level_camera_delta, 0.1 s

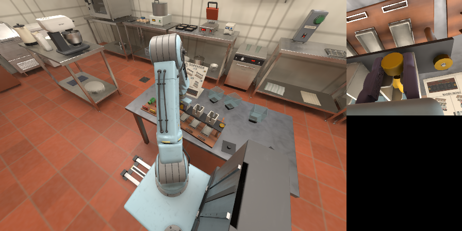R 52 594 601, 1 100 0, -77 1 63, 30. Base. Camera 778, 0 76 65, 100 0 0

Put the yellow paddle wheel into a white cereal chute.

R500510500500500500471 B500500500
